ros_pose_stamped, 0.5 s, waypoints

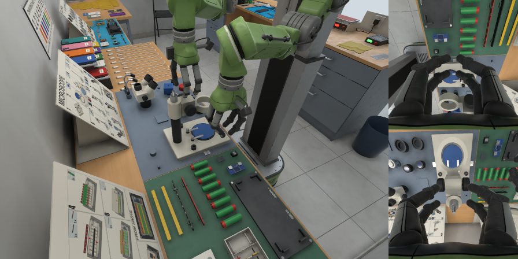R 507 150 255, 0 0 -100, 1 100 0, 52, tips 19 -33 146, 18 36 146, -18 36 146, -18 -36 146. L 460 321 198, 0 0 -100, 100 -7 0, 10, tips 19 13 146, 18 -13 146, -18 -13 146, -18 13 147. Base. Camera 724 672 614, -31 -65 -70, -90 43 0
right_pose: {position: {x: 0.5068, y: 0.1500, z: 0.2552}, orientation: {x: 0.004, y: 1.000, z: 0.002, w: 0.002}}
right_gripper: {position: 0.0525}
right_thumb: {thumb_x: 0.0188, thumb_y: -0.0325, thumb_z: 0.1461}
right_index: {index_x: 0.0184, index_y: 0.0360, index_z: 0.1463}
right_middle: {middle_x: -0.0184, middle_y: 0.0360, middle_z: 0.1463}
right_ring: {ring_x: -0.0184, ring_y: -0.0365, ring_z: 0.1461}
left_pose: {position: {x: 0.4597, y: 0.3212, z: 0.1978}, orientation: {x: -0.732, y: -0.681, z: 0.002, w: 0.000}}
left_gripper: {position: 0.0096}
left_thumb: {thumb_x: 0.0188, thumb_y: 0.0130, thumb_z: 0.1463}
left_index: {index_x: 0.0184, index_y: -0.0126, index_z: 0.1462}
left_middle: {middle_x: -0.0184, middle_y: -0.0131, middle_z: 0.1464}
left_ring: {ring_x: -0.0184, ring_y: 0.0130, ring_z: 0.1466}
base: {forward: 0.0000, left: 0.0000, turn_left: 0.000}

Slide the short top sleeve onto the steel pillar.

right_pose: {position: {x: 0.4912, y: 0.0798, z: 0.2967}, orientation: {x: 0.083, y: 0.997, z: 0.003, w: -0.001}}
right_gripper: {position: 0.0444}
right_thumb: {thumb_x: 0.0189, thumb_y: -0.0310, thumb_z: 0.1461}
right_index: {index_x: 0.0184, index_y: 0.0308, index_z: 0.1463}
right_middle: {middle_x: -0.0184, middle_y: 0.0309, middle_z: 0.1464}
right_ring: {ring_x: -0.0184, ring_y: -0.0318, ring_z: 0.1464}
left_pose: {position: {x: 0.4599, y: 0.3213, z: 0.1978}, orientation: {x: -0.732, y: -0.681, z: 0.002, w: 0.000}}
left_thumb: {thumb_x: 0.0188, thumb_y: 0.0131, thumb_z: 0.1463}
left_index: {index_x: 0.0184, index_y: -0.0130, index_z: 0.1463}
left_middle: {middle_x: -0.0184, middle_y: -0.0134, middle_z: 0.1470}
left_ring: {ring_x: -0.0184, ring_y: 0.0125, ring_z: 0.1461}
base: {forward: -0.0001, left: -0.0002, turn_left: 0.000}
